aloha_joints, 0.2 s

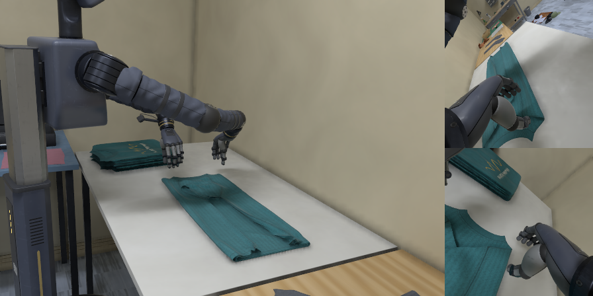R joints 64 21 -75 56 97 -55 -54, 630 -63 87, 0 1 -100, 24 97 1, 60, tips 15 10 124, 21 84 126, 4 84 125, -13 85 122, -27 87 110. L joints 63 32 -89 99 94 -49 -47, 413 -4 90, -1 -5 -100, 23 97 -5, 60, tips 15 -9 124, 21 -85 125, 4 -84 125, -13 -85 122, -28 -87 109. Torso joints 771. Base. Camera -418 -1366 603, 61 75 -27, 78 -62 5
[1.096, 0.555, -1.557, 1.728, 1.632, -0.864, -0.823, 0.62, 0.015, -0.009, 0.124, 0.021, -0.085, 0.125, 0.004, -0.084, 0.125, -0.013, -0.085, 0.122, -0.028, -0.087, 0.109, 1.115, 0.365, -1.303, 0.978, 1.694, -0.962, -0.949, 0.62, 0.015, 0.010, 0.124, 0.021, 0.084, 0.126, 0.004, 0.084, 0.125, -0.013, 0.085, 0.122, -0.027, 0.087, 0.110, 0.771, 0.000, 0.000, 0.000]

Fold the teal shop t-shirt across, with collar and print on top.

[1.055, 0.526, -1.563, 1.679, 1.622, -0.841, -0.864, 0.63, 0.015, -0.009, 0.124, 0.021, -0.085, 0.125, 0.004, -0.084, 0.125, -0.013, -0.085, 0.122, -0.028, -0.087, 0.109, 1.080, 0.359, -1.294, 0.946, 1.692, -0.941, -0.988, 0.62, 0.015, 0.009, 0.124, 0.021, 0.084, 0.126, 0.004, 0.085, 0.125, -0.013, 0.085, 0.122, -0.027, 0.087, 0.110, 0.771, 0.000, 0.000, 0.000]
